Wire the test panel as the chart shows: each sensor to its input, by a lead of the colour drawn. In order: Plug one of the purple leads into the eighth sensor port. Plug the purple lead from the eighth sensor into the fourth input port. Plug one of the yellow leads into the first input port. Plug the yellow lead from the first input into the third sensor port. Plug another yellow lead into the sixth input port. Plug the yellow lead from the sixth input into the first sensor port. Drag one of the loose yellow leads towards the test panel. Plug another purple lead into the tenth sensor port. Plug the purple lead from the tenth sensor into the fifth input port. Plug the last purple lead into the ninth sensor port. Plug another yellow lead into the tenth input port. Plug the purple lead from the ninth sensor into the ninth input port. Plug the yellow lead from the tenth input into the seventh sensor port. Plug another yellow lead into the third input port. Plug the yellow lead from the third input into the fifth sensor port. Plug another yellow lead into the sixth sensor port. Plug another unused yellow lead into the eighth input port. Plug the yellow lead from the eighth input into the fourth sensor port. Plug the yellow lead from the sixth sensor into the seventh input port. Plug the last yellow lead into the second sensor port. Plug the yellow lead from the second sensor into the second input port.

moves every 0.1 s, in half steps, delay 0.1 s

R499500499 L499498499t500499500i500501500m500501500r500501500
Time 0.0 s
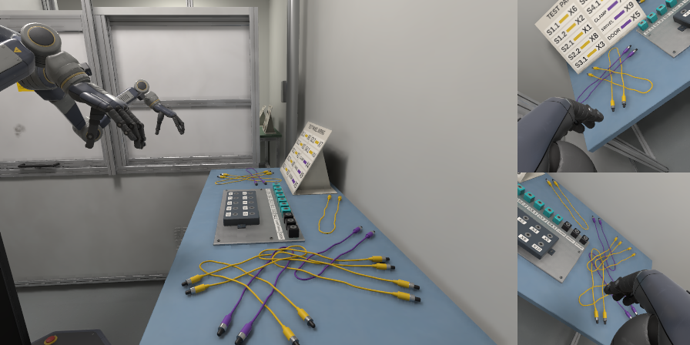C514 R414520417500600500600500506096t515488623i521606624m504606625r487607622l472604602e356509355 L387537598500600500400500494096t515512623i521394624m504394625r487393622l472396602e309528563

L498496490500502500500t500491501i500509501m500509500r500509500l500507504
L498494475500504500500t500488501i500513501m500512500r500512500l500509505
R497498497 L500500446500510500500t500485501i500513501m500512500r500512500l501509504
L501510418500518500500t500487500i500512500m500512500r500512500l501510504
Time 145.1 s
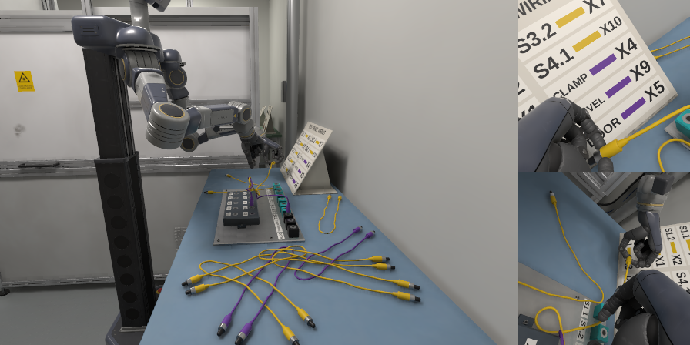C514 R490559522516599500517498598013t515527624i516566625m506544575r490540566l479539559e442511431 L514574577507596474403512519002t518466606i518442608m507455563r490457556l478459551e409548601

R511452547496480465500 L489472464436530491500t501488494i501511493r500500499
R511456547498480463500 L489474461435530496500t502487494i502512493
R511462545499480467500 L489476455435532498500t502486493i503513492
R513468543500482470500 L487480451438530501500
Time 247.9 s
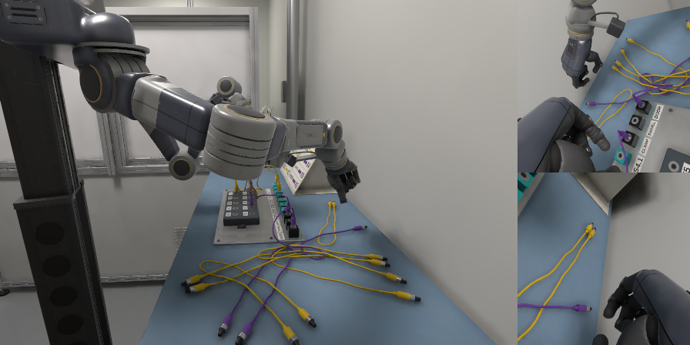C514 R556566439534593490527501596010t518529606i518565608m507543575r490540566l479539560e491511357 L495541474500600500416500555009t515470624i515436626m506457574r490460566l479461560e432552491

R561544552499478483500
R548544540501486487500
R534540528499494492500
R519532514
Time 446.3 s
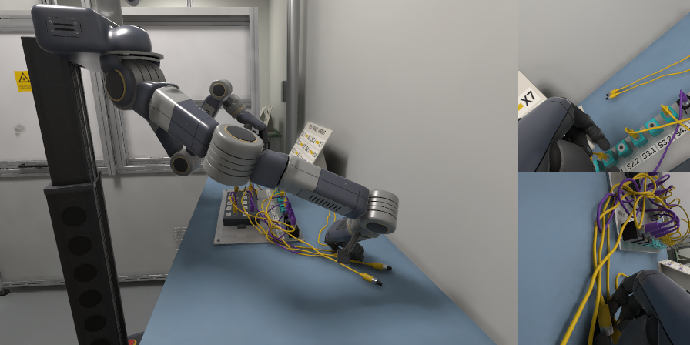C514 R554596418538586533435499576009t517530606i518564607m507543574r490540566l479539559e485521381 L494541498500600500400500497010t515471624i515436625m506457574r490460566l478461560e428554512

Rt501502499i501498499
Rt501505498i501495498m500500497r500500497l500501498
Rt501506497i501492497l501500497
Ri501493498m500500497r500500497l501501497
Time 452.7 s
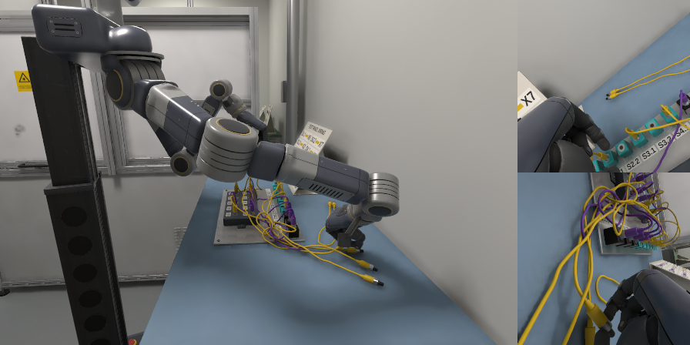C514 R554588418538586533435500576003t518534605i518560608m507545565r490543558l478541553e483517375 L494541498500600500400500497010t515471624i515436625m506457574r490460566l478461560e428554512

hold
hold
hold
hold
hold
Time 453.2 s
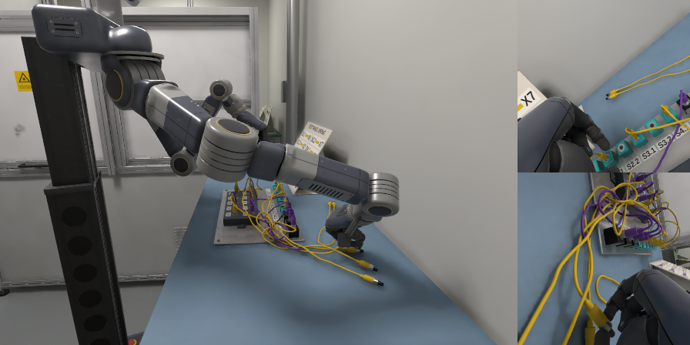C514 R554588418538586533435500576003t518534605i518560608m507545565r490543558l478541553e483517375 L494541498500600500400500497010t515471624i515436625m506457574r490460566l478461560e428554512

hold
hold
hold
hold
hold
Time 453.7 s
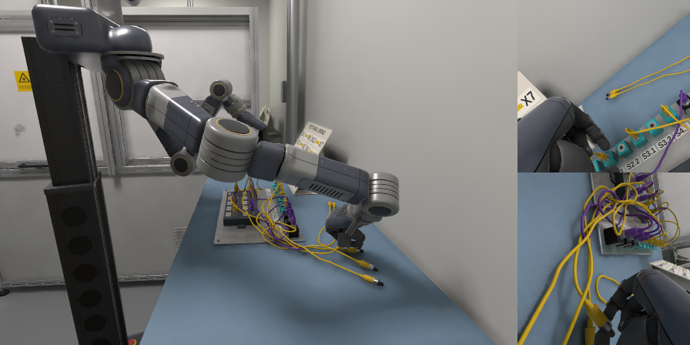C514 R554588418538586533435500576003t518534605i518560608m507545565r490543558l478541553e483517375 L494541498500600500400500497010t515471624i515436625m506457574r490460566l478461560e428554512

hold
hold
hold
hold
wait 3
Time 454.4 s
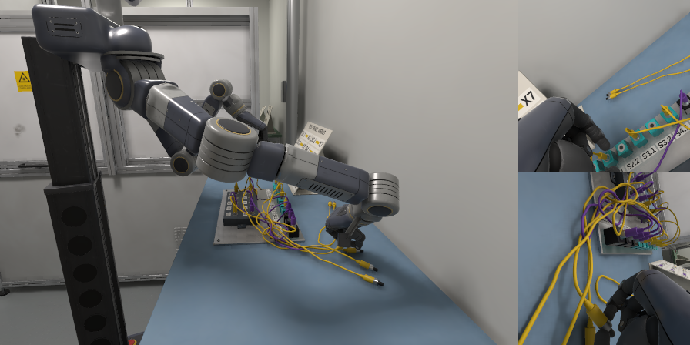C514 R554588418538586533435500576003t518534605i518560608m507545565r490543558l478541553e483517375 L494541498500600500400500497010t515471624i515436625m506457574r490460566l478461560e428554512

hold
hold
hold
hold
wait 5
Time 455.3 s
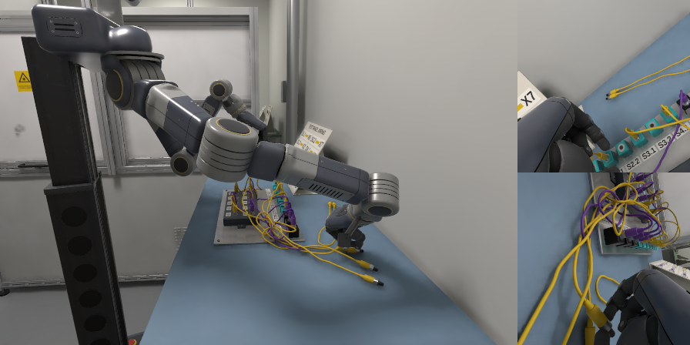C514 R554588418538586533435500576003t518534605i518560608m507545565r490543558l478541553e483517375 L494541498500600500400500497010t515471624i515436625m506457574r490460566l478461560e428554512

hold
hold
hold
hold
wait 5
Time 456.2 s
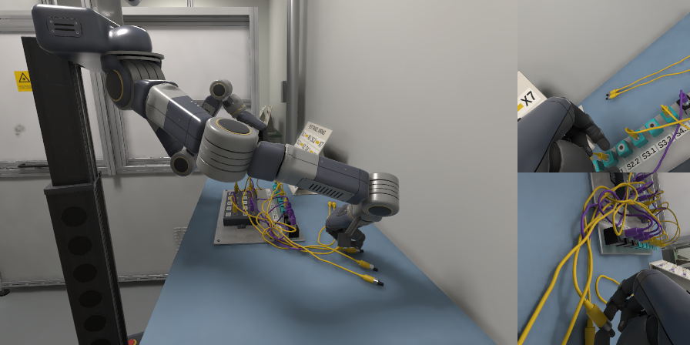C514 R554588418538586533435500576003t518534605i518560608m507545565r490543558l478541553e483517375 L494541498500600500400500497010t515471624i515436625m506457574r490460566l478461560e428554512

R497484503i501495498 L503488497503504500500t501502500i500498500
R496468507499500501500t500505499i501494497m500500499l500500499 L509480490507510498500
R491454519501506511500r500500499 L516480482515522495500t500501500
R488444532501516523500t500506498i501494497m500500498 L523482475522536490500
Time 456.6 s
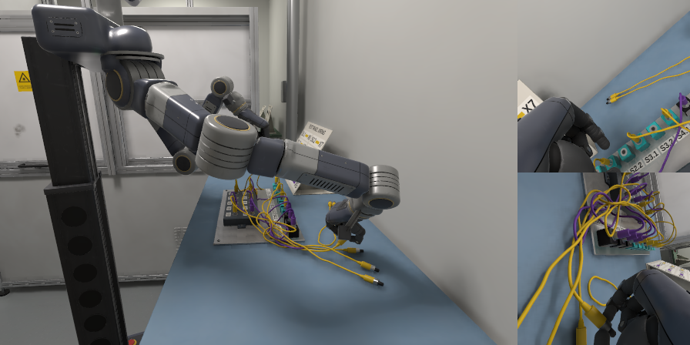C514 R553583419537587532436499576002t518534606i518559607m507545564r490543558l478541552e483515374 L496539497501600504400501503012t515473624i515434625m506457574r490460566l478461560e430552511

R489442546505524534500r500501499 L524486470528548487500
R488448556510530543500r500501499 L524492470532554482500
R485456559516534549500 L525496472530554478500
R484462558520536550500 L525500472527554476500
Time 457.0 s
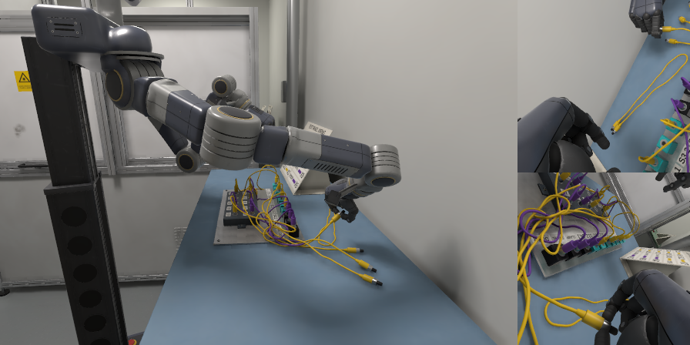C514 R551572429517593532455479587002t517535606i518559607m507545563r490543557l478541552e485512374 L503536491517596523409507540012t515473624i515434625m506457574r490460566l478461560e433550512

R482468559524538548500t501506497i501494497l501501499 L522502472525556472500
R482472559528538546500 L523502475522556469500
R480476559532536542500 L523504475518554468500
R477480562536536537500 L524508476514554467500
